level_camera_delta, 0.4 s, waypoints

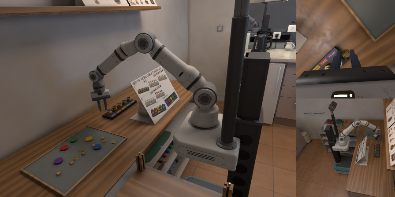R -330 521 1070, 0 100 -1, -93 0 -36, 24. Base. Camera 625, -3 40 91, 100 8 0

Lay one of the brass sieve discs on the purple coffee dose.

R508504555500463500495
